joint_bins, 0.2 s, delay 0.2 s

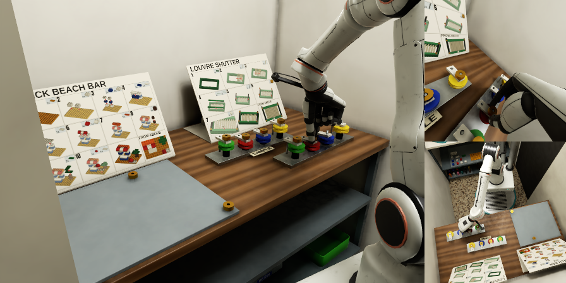R joints 20 15 108 -57 45 69, 598 -288 893, 2 0 -100, 37 -93 1, 8, tips 14 45 177, 27 86 179, 9 63 99, -14 59 89, -31 58 80. Torso joints 427. Base. Camera -155 471 1330, 81 -41 -41, -45 -89 -1

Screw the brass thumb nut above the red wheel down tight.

128 128 128 128 128 128 23 125 115 130 126 140 130 128 128 128 128 128 128 128 128 128 128 128 128 128
